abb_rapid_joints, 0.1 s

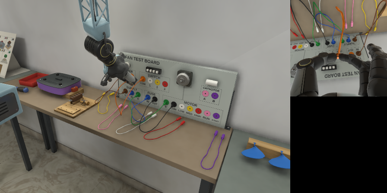R joints 39 39 20 132 -2 -29 -97, 680 -195 210, 66 -9 -74, 27 95 13, 5, tips 0 -17 158, 30 95 176, 0 11 161, -30 105 172. Torso joints 644. Camera -171 -590 601, 84 29 -45, 34 -94 2
MoveAbsJ [39.1,38.6,20.0,131.6,-2.1,-28.6,-96.5], vmax, fine, tool0;
g_MoveTo 4.5;
Set_thumb [0.0,-17.2,158.0];
Set_index [30.3,94.7,176.4];
Set_middle [0.0,10.7,161.1];
Set_ring [-30.3,104.6,172.5];
Set_torso [644.1];

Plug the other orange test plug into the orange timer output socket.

MoveAbsJ [34.7,42.4,19.9,129.4,-2.1,-29.8,-97.3], vmax, fine, tool0;
g_MoveTo 0.0;
Set_thumb [0.0,-6.7,151.0];
Set_index [30.3,89.5,178.5];
Set_middle [0.0,-6.8,150.6];
Set_ring [-30.3,104.7,172.0];
